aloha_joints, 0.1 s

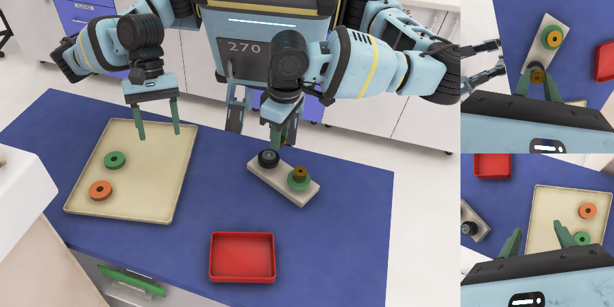R joints 96 42 -49 123 -111 101 42, 500 -168 141, 43 20 -88, 43 -90 0, 64. L joints 123 28 -83 109 -84 98 152, 447 90 119, 4 1 -100, 94 -33 3, 27. Torso joints 410. Base. Camera 1022 109 697, -65 -15 -74, -21 98 -1
[2.143, 0.496, -1.441, 1.909, -1.457, 1.717, 2.657, 0.25, 1.667, 0.730, -0.851, 2.142, -1.935, 1.764, 0.737, 0.58, 0.410, 0.000, 0.000, 0.000]

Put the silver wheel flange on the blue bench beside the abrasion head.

[2.161, 0.623, -1.441, 1.994, -1.530, 1.736, 2.509, 0.19, 1.670, 0.721, -0.855, 2.144, -1.937, 1.767, 0.743, 0.58, 0.410, 0.000, 0.000, 0.000]
